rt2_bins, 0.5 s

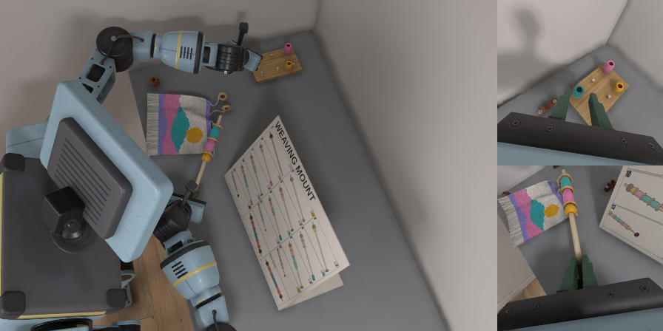R 402 168 48, 32 63 -70, 89 -45 1, 10. L 654 600 75, 47 52 -71, 73 -68 -1, 33. Base. Camera 407 -418 1440, 11 42 -90, 98 -18 3

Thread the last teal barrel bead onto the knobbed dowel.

0 128 128 128 128 128 128 255 130 131 128 133 126 128 178 128 128 128
